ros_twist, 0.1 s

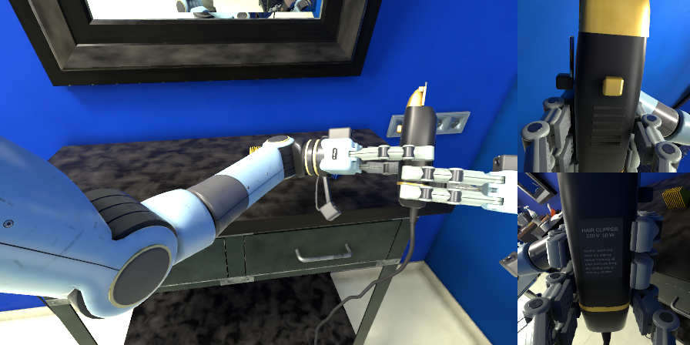R 529 73 141, -23 96 -15, 83 12 -55, 39. L 553 63 178, 18 -95 25, -83 -2 56, 43. Camera 143 54 362, 67 51 -54, 60 -80 0

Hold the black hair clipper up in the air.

right_twist: {linear: {x: 0.000, y: 0.000, z: 0.000}, angular: {x: 0.00, y: 0.00, z: 0.00}}
right_gripper: {position: 0.030}
left_twist: {linear: {x: -0.001, y: 0.003, z: -0.005}, angular: {x: 0.00, y: 0.00, z: 0.00}}
left_gripper: {position: 0.033}
